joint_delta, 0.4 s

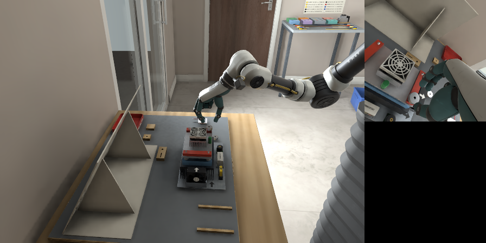R joints 7 29 110 16 -81 25, 467 -384 984, 0 0 -100, 96 -28 0, 29, tips 15 25 125, 23 69 125, 6 69 125, -10 40 66, -21 39 59. Torso joints 454. Base. Camera 703 396 1466, -15 -84 -52, -98 19 -2

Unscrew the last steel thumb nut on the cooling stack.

R500498500498500499499t501500499i500500500m500500500r500500500l500500500 B500500500
